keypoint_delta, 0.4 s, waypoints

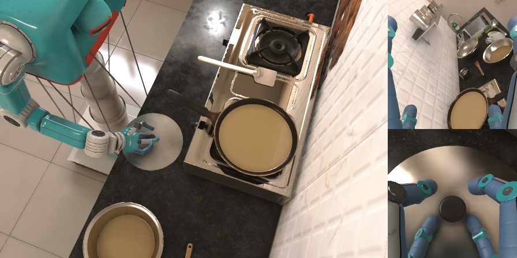R -133 1178 481, 71 61 36, -7 57 -82, 46, tips 0 -29 124, 30 0 123, 0 30 123, -30 0 123. L 54 637 781, -29 7 -95, -96 -5 29, 126, tips 0 73 123, 73 0 123, 0 -73 123, -73 0 123. Camera 1220, 2 92 40, 100 -2 0

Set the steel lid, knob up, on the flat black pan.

R499505500501507486504488515t500510500i492500500m500491500r509500500 L500500500
